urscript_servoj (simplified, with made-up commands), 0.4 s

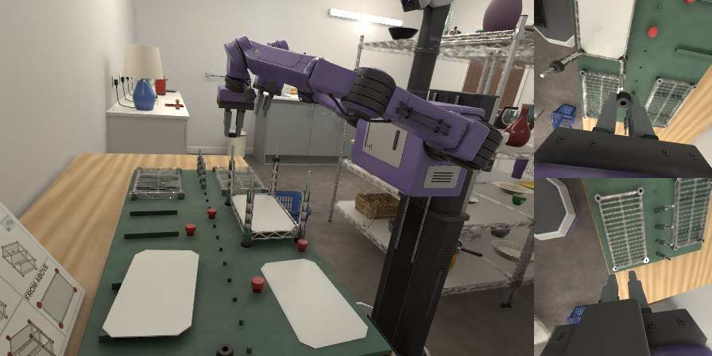R joints 116 72 93 117 -33 -128 0, 443 -296 263, 21 0 -98, 98 3 21, 20. L joints 109 -1 84 49 -30 -108 -4, 578 -66 234, 1 -20 -98, 100 2 1, 22. Torso joints 674. Base. Camera 728 832 407, -27 -91 -32, -96 25 10
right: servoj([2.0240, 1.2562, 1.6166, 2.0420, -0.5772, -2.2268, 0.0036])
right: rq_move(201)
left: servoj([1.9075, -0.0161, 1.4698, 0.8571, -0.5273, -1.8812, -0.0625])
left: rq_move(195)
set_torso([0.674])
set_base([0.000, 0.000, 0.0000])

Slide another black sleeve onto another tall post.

left: servoj([1.9046, -0.0040, 1.4649, 0.8871, -0.5297, -1.8644, -0.0526])
left: rq_move(254)
set_base([0.000, 0.000, -0.0004])
